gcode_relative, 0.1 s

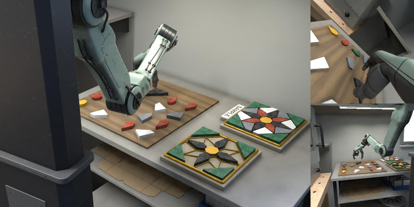R 656 133 96, 16 -5 -99, 27 96 -1, 44, tips 19 13 149, 19 99 150, 8 53 89, -13 49 80. Base. Camera -711 -634 821, 78 41 -47, 47 -88 1

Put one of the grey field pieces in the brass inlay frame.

G91 G1 X9.6 Y21.9 Z-1.5 A0.0 B0.0 C2.7 S43.6
